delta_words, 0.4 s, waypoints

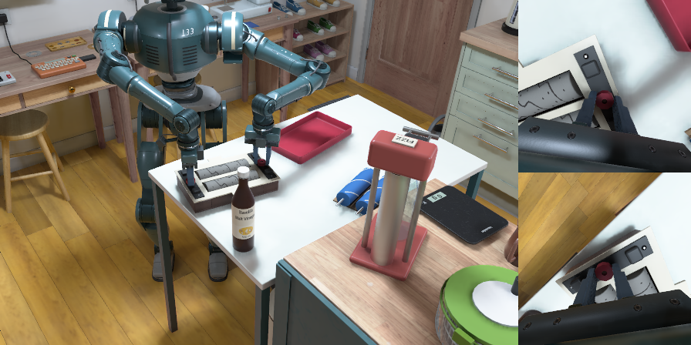R -199 1026 1430, 0 100 0, -13 1 99, 27. L 27 1027 1541, -1 100 1, 99 1 -16, 29. Base. Camera 1099, 1 57 82, 100 -2 0

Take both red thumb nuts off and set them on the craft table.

R left 1 ccw 12 close 27 L right 0 ccw 12 close 29 B500500500
